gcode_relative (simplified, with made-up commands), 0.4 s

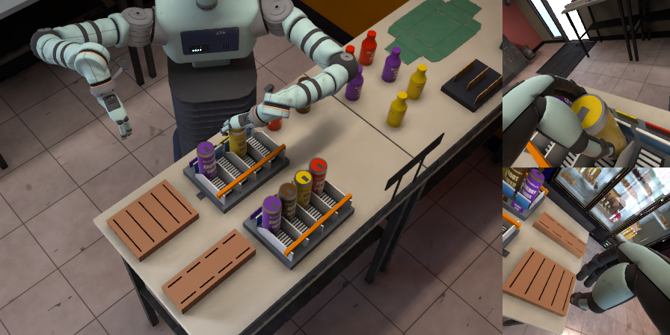R 550 -261 303, 0 0 -100, 93 36 0, 17, tips 10 25 104, 18 54 106, 3 55 105. L 469 54 153, -32 -2 -95, -8 100 0, 64, tips 13 -1 105, 20 -77 105, 5 -78 105. Base. Camera 1537 -40 1511, -56 7 -82, 12 99 0

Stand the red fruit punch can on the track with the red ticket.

T1 G91 G1 X0.0 Y0.0 Z0.0 A0.0 B0.0 C0.0 S16.8
T2 G91 G1 X0.1 Y0.5 Z39.3 A0.0 B-3.1 C0.0 S63.4
